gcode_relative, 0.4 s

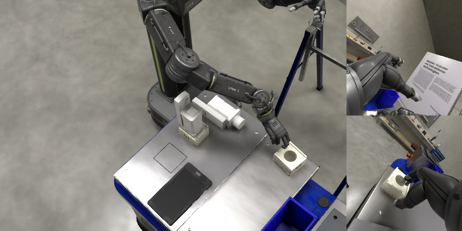R 685 -204 823, 10 -1 -99, 98 -15 10, 49, tips 13 9 105, 20 70 105, 5 71 105, -8 34 56, -18 33 50. L 549 51 1192, -7 -99 10, -92 3 -38, 81, tips 13 10 103, 18 -89 104, 3 -89 105, -11 -90 102, -24 -88 86. Camera 1028 -901 2224, -43 31 -85, 71 69 -11

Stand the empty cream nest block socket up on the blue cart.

T1 G91 G1 X20.9 Y-2.4 Z-13.0 A0.0 B0.0 C0.0 S49.6
